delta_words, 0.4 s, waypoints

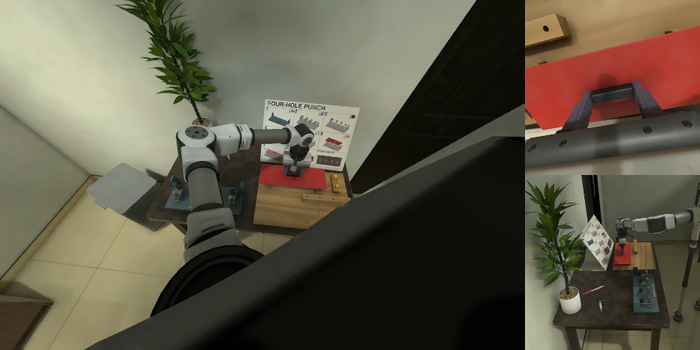R 141 636 486, 0 100 0, -100 0 9, 60. Camera 699, 0 80 60, 100 0 0

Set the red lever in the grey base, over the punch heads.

R left 64 up 69 near 14 tipnear 2 close 9
